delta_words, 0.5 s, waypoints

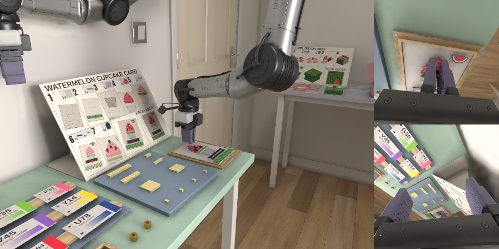R -415 109 673, 0 100 0, -57 0 82, 94. L 3 372 925, 0 100 0, 53 0 85, 7. Base. Camera 417, 0 33 94, 100 0 0

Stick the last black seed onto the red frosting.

R right 0 L down 1 away 1 tipaway 0 close 7 B500500500
